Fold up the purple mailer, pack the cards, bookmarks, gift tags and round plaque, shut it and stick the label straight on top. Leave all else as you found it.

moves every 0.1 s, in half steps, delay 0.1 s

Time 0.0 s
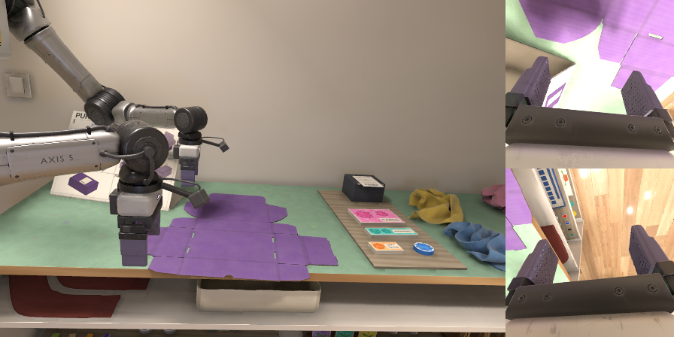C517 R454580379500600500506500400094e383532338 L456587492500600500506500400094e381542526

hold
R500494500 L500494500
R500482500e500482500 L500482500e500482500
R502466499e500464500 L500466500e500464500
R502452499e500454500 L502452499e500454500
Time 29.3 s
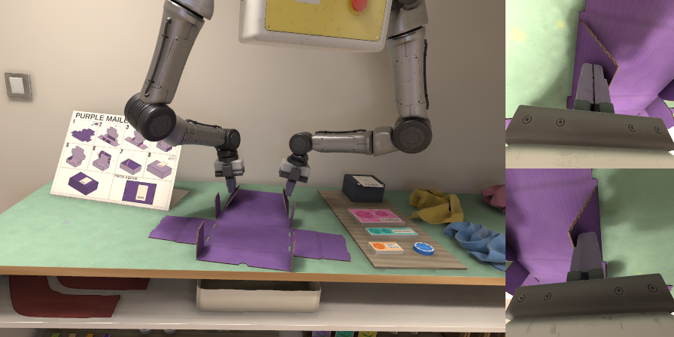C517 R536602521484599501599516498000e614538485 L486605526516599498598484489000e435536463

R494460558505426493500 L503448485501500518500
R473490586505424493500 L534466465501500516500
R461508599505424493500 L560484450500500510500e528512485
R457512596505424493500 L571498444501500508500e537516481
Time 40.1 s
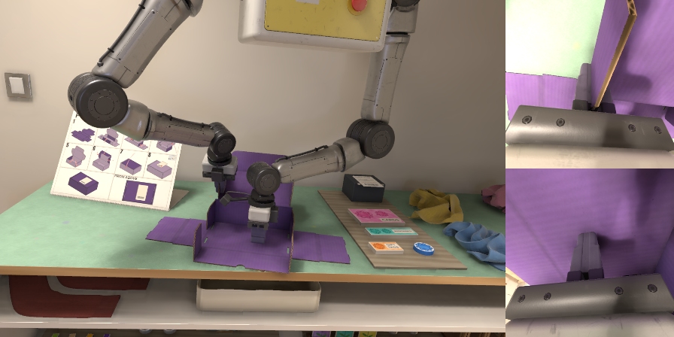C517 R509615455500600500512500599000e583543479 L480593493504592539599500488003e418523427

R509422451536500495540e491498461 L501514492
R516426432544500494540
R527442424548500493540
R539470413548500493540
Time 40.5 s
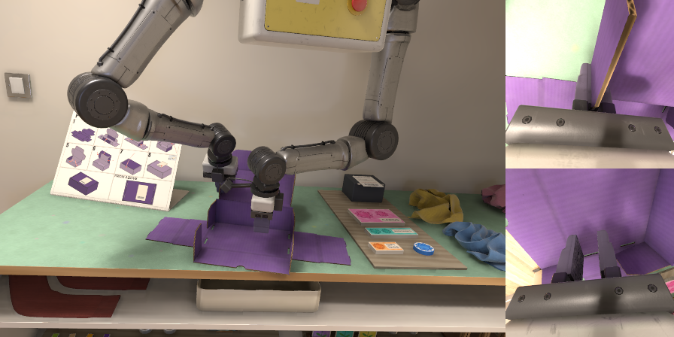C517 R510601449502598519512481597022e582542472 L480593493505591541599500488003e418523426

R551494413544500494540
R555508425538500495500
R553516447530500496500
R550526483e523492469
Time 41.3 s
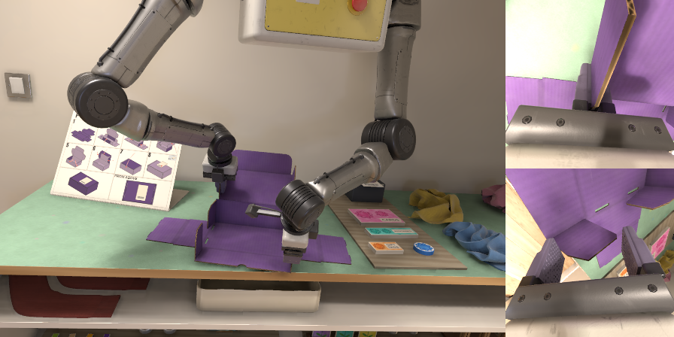C517 R528601429507581558510441580076e584538452 L480593493505591540599500489003e418523426

R505482528494500499500
R506480533492500499500
R506478542492500501500e535504522
R507478548492500501500e540500519
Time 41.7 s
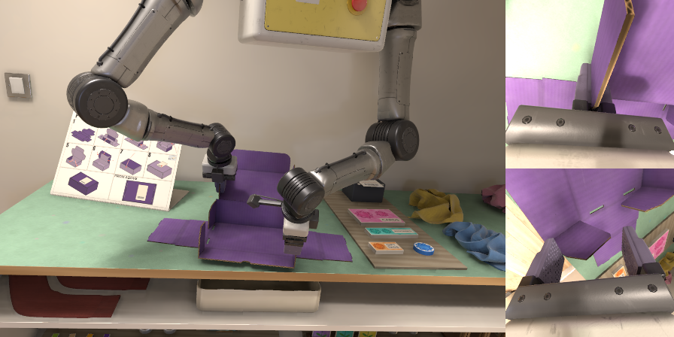C517 R529597434507584553510446584076e589540457 L480593493504591541600499491003e418523426

R508482551492500501500
R509488561490500502500
R510496565486500501500
R511504569486500501500
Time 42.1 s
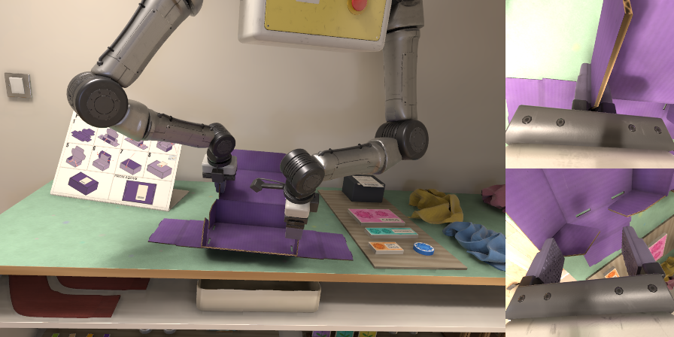C517 R530592442506589545511454588076e597540463 L480593493504591541600499491003e418523426

R508510566486500503494
R509518557482500503500
R508524545478498504485
R507530529474498503500
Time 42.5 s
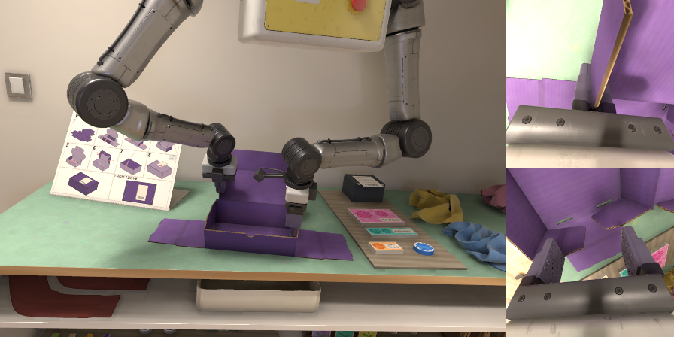C517 R531593455505595532512467594075e604540472 L480593493504591541600499491003e418523426

R507532515472500503479e514500534
R503526506472500503500
R502522500474500505494
R502518498478500504500
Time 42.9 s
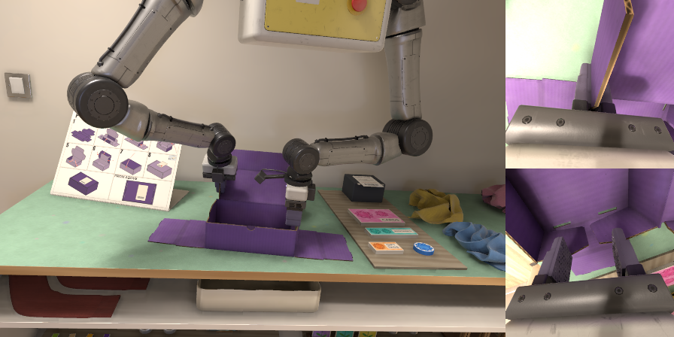C517 R532598459502599512513488598053e608540479 L480593493504591541600499491003e418523426

R502516500486500503500
hold
R503514504498500500500
hold
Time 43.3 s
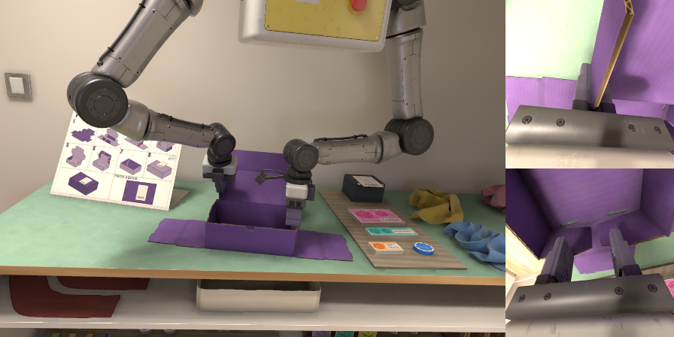C517 R532599458500600501513499599049e609539480 L480593493504592540600499491003e418523426

hold
L508504497509506504523
L511488494515506505500
L511486494513506504500
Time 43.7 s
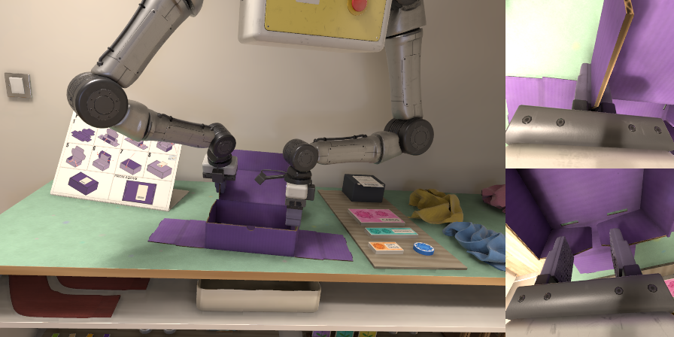C517 R532599458501600500513500599048e609539480 L480592493503591542600500491003e419523425

L504494491
L497498474
L490494449e481472473
L484492426e475460462
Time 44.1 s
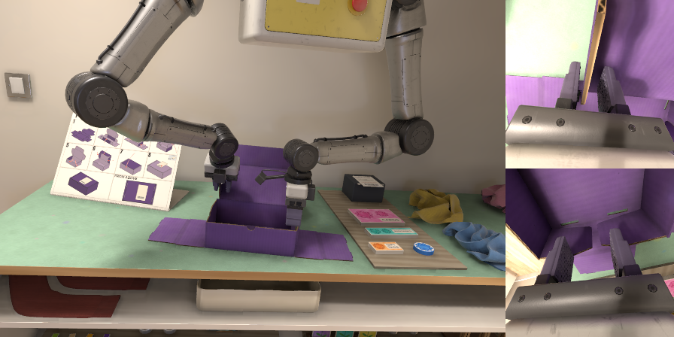C517 R532599458501600500513500599049e609539480 L481591490503588547599502489026e419522421

L477494419496500501474
L448502430476498500500
L414512451456496502500
L390522466444496504500
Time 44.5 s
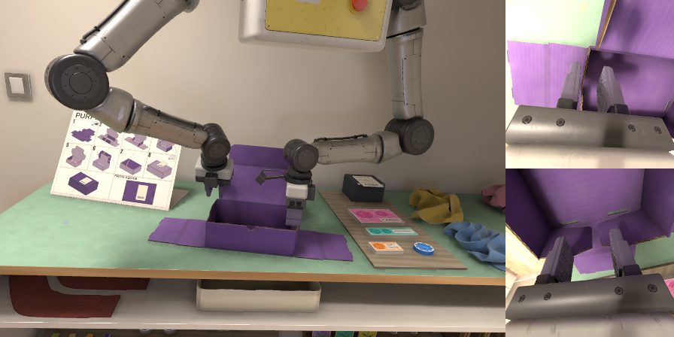C517 R532599458501600500513500599049e609539481 L475590473503592540599502489020e412512414

L389528470443494502500
L394540479458496502500
L400554486476498500500
L409568492488498500500
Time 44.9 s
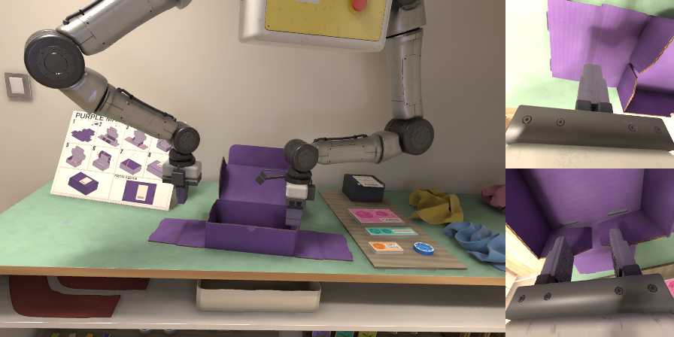C517 R532599458501600500513500599049e609539480 L452596467500600505600500492000e399503424

L420570499
L443562500e499508516
L463548499
L482540501
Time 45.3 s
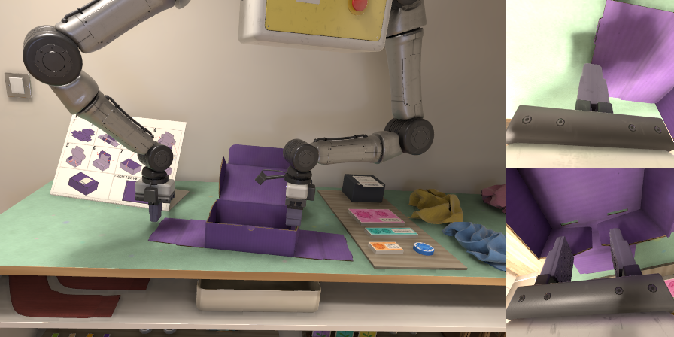C517 R532599458501600500513500599049e609539480 L436610466500600500600500493000e397503427

L494532501
L500520502
hold
hold
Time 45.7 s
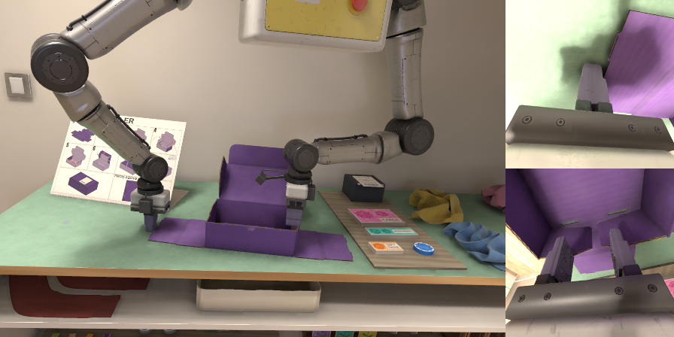C517 R532599458501600500513500599049e609539480 L433616466500600500600500493000e399506429

hold
L505502503
L509502504500502500500
L515504505
L517504503
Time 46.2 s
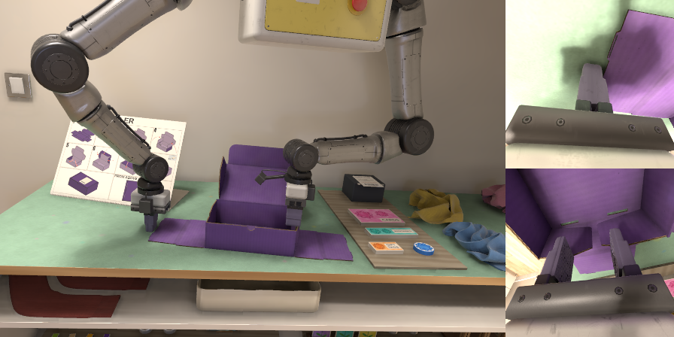C517 R532599458501600500513500599049e609539480 L433616466500600500600500493000e399506429

L514502501
L513502502
L508496501
L510488500
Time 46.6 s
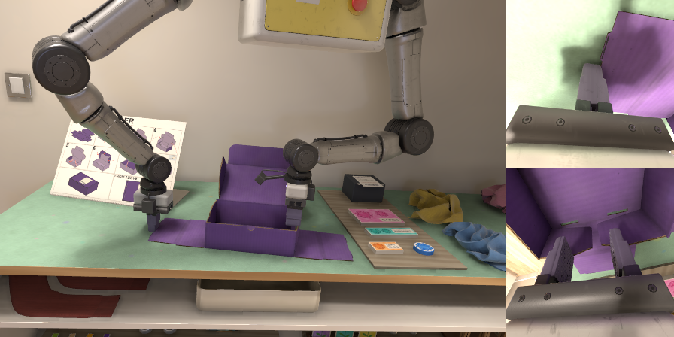C517 R532599458501600500513500599049e609539480 L435616466499600500600501492000e400507429

L512482500500500490500
L514476499499500482500
L520472498499500474500
L524468500498500468500
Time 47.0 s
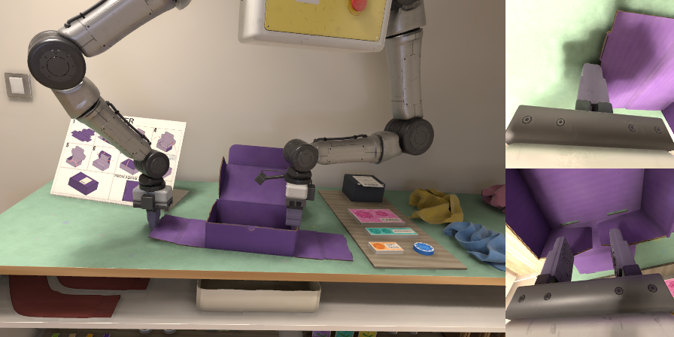C517 R532599458501600500513500599049e609539480 L436613466505600499600495492000e397504429

L532466498497500462500
L536468497497500460500
L536476497497500460500
L532488496497500460514
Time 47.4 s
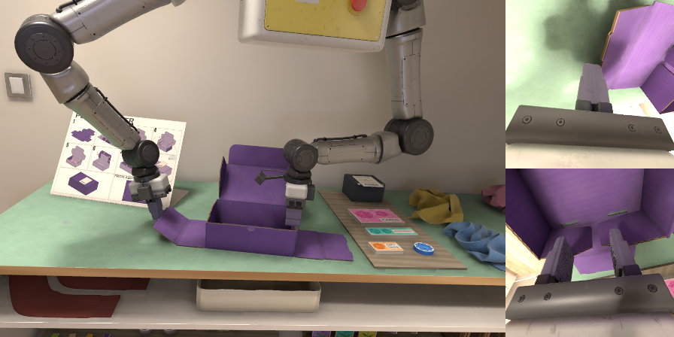C517 R532599458501600500513500599049e609539480 L439606466528596497596471493000e391497432

L520504498497500464500
L504518501498500468500e508518509
L502522502499500472528
L506520501498500478500
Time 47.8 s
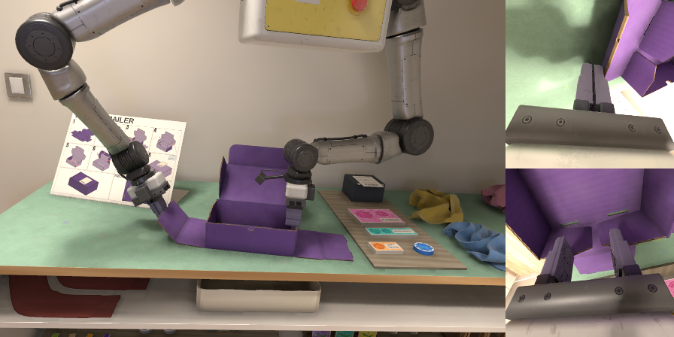C517 R532599458501600500513500599049e609539480 L443606465552585496585448494006e390497437

L514512501499500484528
L528502499500500488500
L542492498500500490524
L550486497499500492500
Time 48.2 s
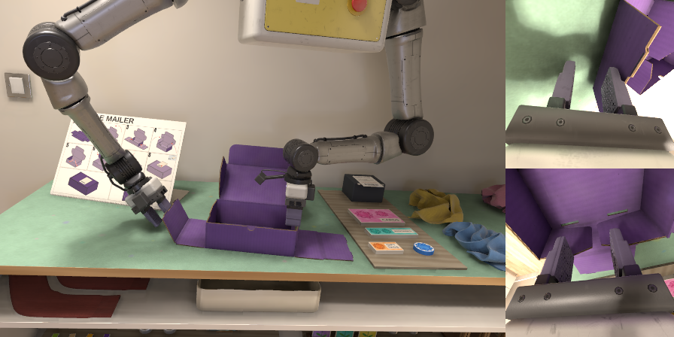C517 R532599458501600500513500599049e609539480 L445608465563578495577437494042e393501435

L552482496499500494520
L554478496
R503514504 L558476497500500498511
L562476497
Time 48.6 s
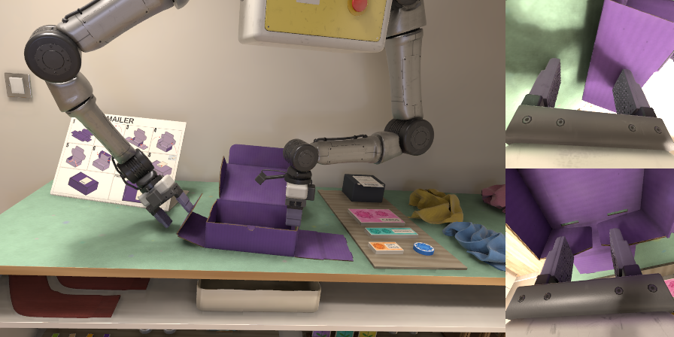C517 R532599458501600500513500599049e609539480 L455605465566575495574433494070e393502435

L564482496500500502500
L560490495501500506500
L556494496502500510490
L552492496500502512500
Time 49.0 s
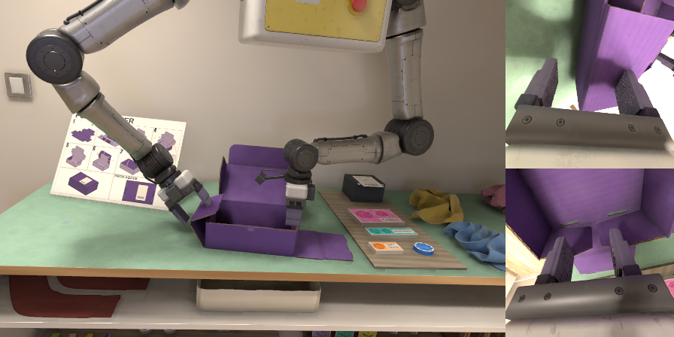C517 R532599458501600500513500599049e609539480 L468601464565576495576435494076e394503436

L548494495501500514481
L542498496501500516500
L532506496502500522488
L516514499502500532500
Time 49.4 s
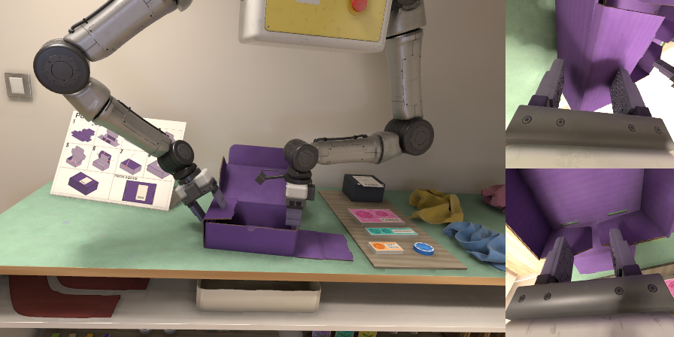C517 R532599458501600500513500599049e609539480 L479599463557582495581442494057e399508432

L504518501503500538497
L500520502503500538500e539528481
L500526502503500540494
L498530500504500544496
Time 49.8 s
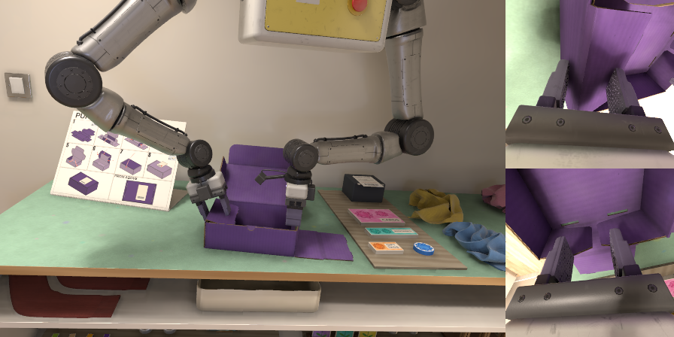C517 R532599458501600500513500599049e609539480 L481602463535594497593465493051e407514426

L498534500504500546490
L490532502503500546493
L480528502502500544474
L472522503503502540500
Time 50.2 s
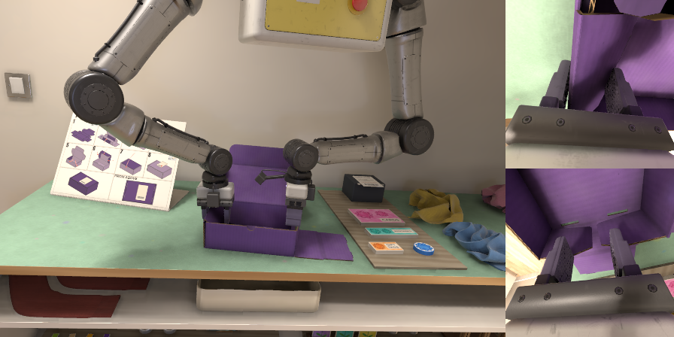C517 R532599458501600500513500599049e609539480 L479608463503600500600497493047e419522423

L474512501501502528460
L482506501501500514462
hold
hold
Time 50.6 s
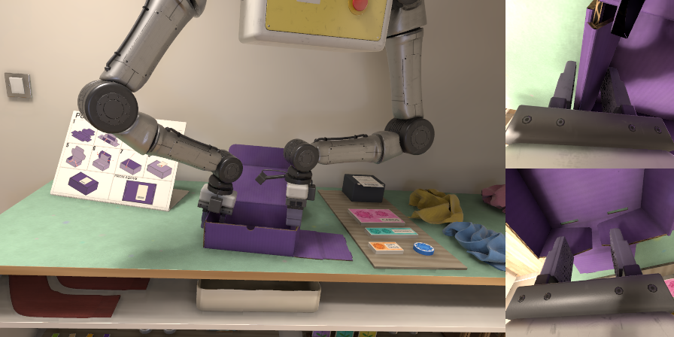C517 R532599458501600500513500599050e609539480 L476611463483599501598517493033e424525422

hold
hold
hold
hold
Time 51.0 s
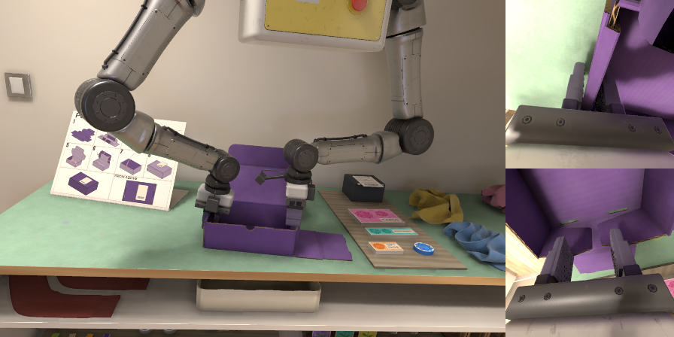C517 R532599458501600500513500599049e609539480 L474611463485599501599515493017e423525422

hold
hold
hold
hold
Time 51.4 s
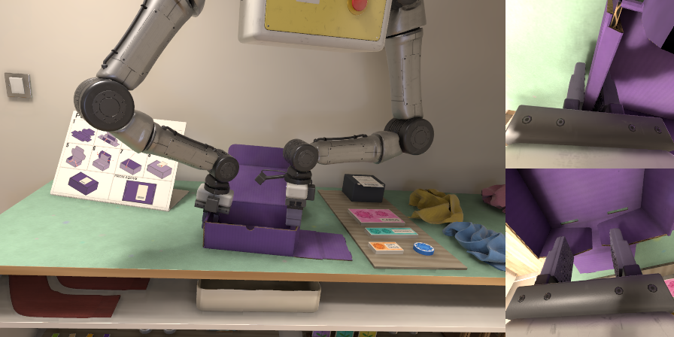C517 R532599458501600500513500599049e609539480 L474611463485599501599515493015e423524422

hold
L504518499499500506507
L502530498
L502540498
